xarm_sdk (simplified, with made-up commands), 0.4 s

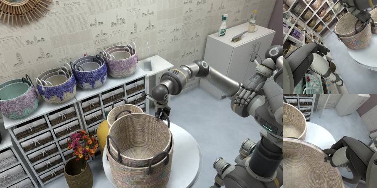R 664 -343 1143, 32 7 -94, -86 -40 -32, 1, tips 14 31 104, 18 46 106, 3 44 104, -10 40 102, -24 41 92. L 427 -62 1353, 0 0 -100, -100 0 0, 81, tips 13 10 103, 18 -89 104, 3 -90 105, -11 -90 102, -24 -88 86. Camera 1154 306 1935, -41 -67 -61, -84 54 -3
right.set_servo_cartesian([663.5, -343.0, 1143.2, -161.2, -3.6, -66.4])
right.set_gripper_position(15)
right.move_thumb(13.8, 31.1, 103.9)
right.move_index(18.4, 46.0, 106.5)
right.move_middle(2.6, 44.2, 104.3)
right.move_ring(-10.4, 40.5, 101.9)
right.move_little(-23.6, 40.6, 91.7)
left.set_servo_cartesian([427.3, -62.5, 1352.8, 179.9, -0.1, -90.0])
left.set_gripper_position(850)
left.move_thumb(12.6, 10.4, 103.3)
left.move_index(17.7, -89.0, 104.3)
left.move_middle(3.3, -89.5, 105.3)
left.move_ring(-10.5, -90.1, 102.1)
left.move_little(-23.6, -87.9, 85.7)

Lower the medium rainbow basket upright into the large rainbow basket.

right.set_servo_cartesian([665.3, -343.4, 1140.9, -161.3, -3.3, -66.4])
right.set_gripper_position(0)
right.move_thumb(16.8, 62.2, 86.9)
right.move_index(15.4, 20.1, 92.5)
right.move_middle(3.8, 34.0, 98.5)
right.move_ring(-9.4, 35.7, 99.5)
right.move_little(-23.5, 40.5, 91.7)
left.set_servo_cartesian([428.2, -62.3, 1352.1, 179.8, -0.1, -90.0])
